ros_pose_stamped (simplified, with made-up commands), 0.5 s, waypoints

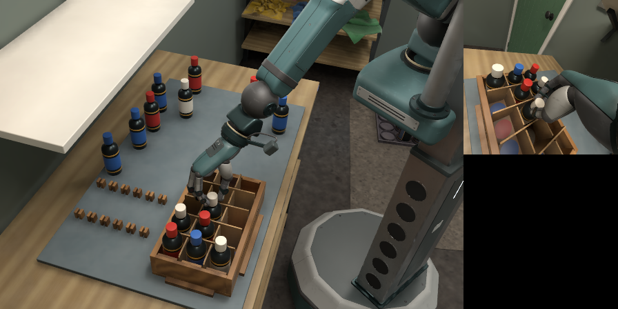R 108 662 944, -18 6 -98, 35 94 -1, 17, tips 15 31 124, 22 64 125, 4 63 125. Base. Camera -409 1058 1690, 55 -47 -69, -62 -78 4
pose: {position: {x: 0.1075, y: 0.6619, z: 0.9443}, orientation: {x: -0.179, y: -0.979, z: -0.013, w: 0.095}}
gripper: {position: 0.0171}
thumb: {thumb_x: 0.0150, thumb_y: 0.0313, thumb_z: 0.1242}
index: {index_x: 0.0215, index_y: 0.0636, index_z: 0.1253}
middle: {middle_x: 0.0039, middle_y: 0.0632, middle_z: 0.1250}
base: {forward: 0.0000, left: 0.0000, turn_left: 0.000}

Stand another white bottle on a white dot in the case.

pose: {position: {x: 0.1071, y: 0.6620, z: 0.9426}, orientation: {x: -0.180, y: -0.979, z: -0.012, w: 0.094}}
gripper: {position: 0.0326}
thumb: {thumb_x: 0.0149, thumb_y: 0.0237, thumb_z: 0.1243}
index: {index_x: 0.0215, index_y: 0.0704, index_z: 0.1254}
middle: {middle_x: 0.0039, middle_y: 0.0709, middle_z: 0.1255}
